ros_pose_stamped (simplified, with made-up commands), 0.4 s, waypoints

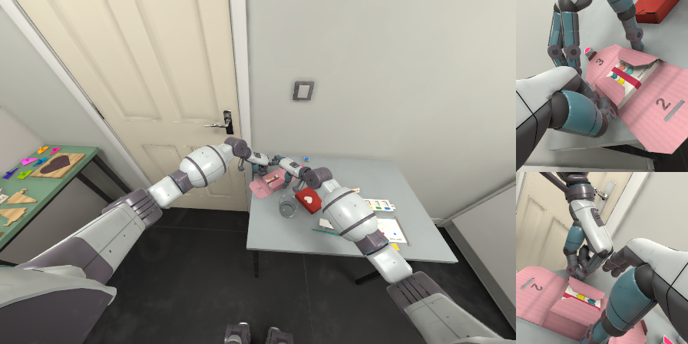R 716 -31 849, 27 33 -90, 73 55 42, 119, tips 21 -10 153, 30 129 154, 6 130 154. L 755 77 809, 13 5 -99, -39 92 0, 0, tips 46 -80 126, 29 -54 79, 8 -50 80. Base. Camera 115 9 1539, 66 8 -75, 12 -99 0
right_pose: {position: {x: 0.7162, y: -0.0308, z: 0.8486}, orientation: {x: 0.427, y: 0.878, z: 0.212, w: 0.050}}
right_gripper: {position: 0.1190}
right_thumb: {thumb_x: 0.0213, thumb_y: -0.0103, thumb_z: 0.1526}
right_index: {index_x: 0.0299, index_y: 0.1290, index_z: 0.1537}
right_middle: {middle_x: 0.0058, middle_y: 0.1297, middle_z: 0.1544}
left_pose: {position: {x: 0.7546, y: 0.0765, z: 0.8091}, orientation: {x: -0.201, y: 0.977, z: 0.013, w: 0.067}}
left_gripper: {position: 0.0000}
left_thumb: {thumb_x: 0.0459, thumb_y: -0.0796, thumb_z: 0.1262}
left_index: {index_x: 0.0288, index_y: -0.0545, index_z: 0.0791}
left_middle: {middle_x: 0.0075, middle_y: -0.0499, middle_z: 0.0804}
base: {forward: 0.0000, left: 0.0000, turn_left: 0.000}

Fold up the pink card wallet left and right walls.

right_pose: {position: {x: 0.7185, y: -0.0296, z: 0.8462}, orientation: {x: 0.413, y: 0.893, z: 0.178, w: 0.027}}
right_gripper: {position: 0.1143}
right_thumb: {thumb_x: 0.0237, thumb_y: -0.0046, thumb_z: 0.1535}
right_index: {index_x: 0.0298, index_y: 0.1291, index_z: 0.1542}
right_middle: {middle_x: 0.0061, middle_y: 0.1301, middle_z: 0.1546}
left_pose: {position: {x: 0.7564, y: 0.0805, z: 0.7994}, orientation: {x: -0.218, y: 0.974, z: 0.014, w: 0.066}}
left_thumb: {thumb_x: 0.0458, thumb_y: -0.0847, thumb_z: 0.1232}
left_index: {index_x: 0.0298, index_y: -0.0545, index_z: 0.0791}
left_middle: {middle_x: 0.0075, middle_y: -0.0498, middle_z: 0.0804}
